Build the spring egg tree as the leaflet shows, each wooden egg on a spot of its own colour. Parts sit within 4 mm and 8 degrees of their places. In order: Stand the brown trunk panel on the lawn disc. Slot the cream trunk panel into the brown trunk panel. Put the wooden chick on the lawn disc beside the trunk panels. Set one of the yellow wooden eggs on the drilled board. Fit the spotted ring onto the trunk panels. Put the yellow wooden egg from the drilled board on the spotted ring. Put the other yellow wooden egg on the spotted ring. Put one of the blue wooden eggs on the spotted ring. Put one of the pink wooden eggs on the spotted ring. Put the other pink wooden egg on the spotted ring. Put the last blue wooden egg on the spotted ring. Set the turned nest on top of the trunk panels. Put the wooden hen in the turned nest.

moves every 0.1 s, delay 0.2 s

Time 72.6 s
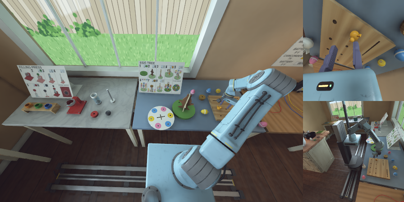C552 R642672370501600493441506581041e610570318 E502553

R503500504508524513500
R503501503507524514500
R502501503506524515500
R503502503505524516500
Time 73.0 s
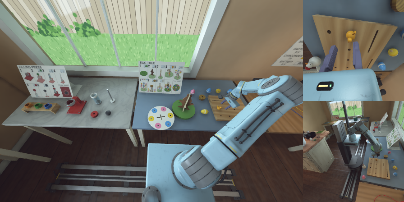C552 R644671371485598510477486596041e618572311 E502553

R503502503504523516500
R502502503503522517500
R502502503502521519500
R503503503501521520500
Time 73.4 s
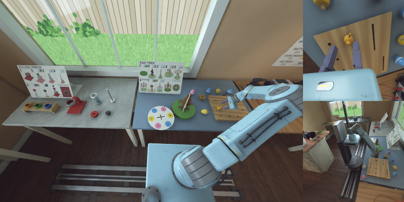C552 R645672372469591526517478596041e625577305 E502553

R502503503500520519500
R501503503499518520500e513521489
R502503502499514517500
R502504501500511513500
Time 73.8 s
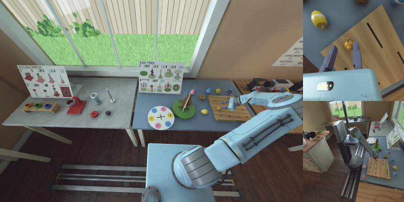C552 R646673374454579540552487584041e631585300 E502553

R500502501500506507500
hold
hold
hold
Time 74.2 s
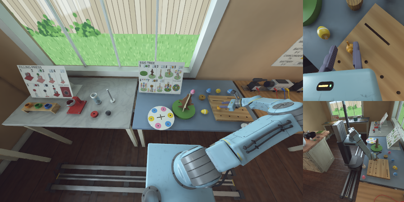C552 R647674374447569548567500574041e634591297 E502553

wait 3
R501499500498506499500
R502497499496513498500
R502497498496517498500
R503500497496519497500
